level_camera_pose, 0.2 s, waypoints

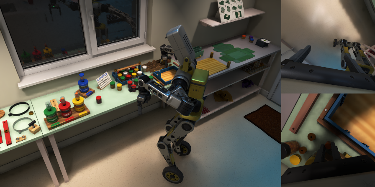R 309 1265 2134, 25 97 -3, -16 1 -99, 21. L 31 972 1091, 0 100 0, 38 0 93, 110. Base. Camera 1307, 1 62 79, 100 -1 0
R577816784525597497484501401021 L508743523500600500538500593110 B500500500

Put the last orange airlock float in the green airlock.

R578813783525597496484500401018
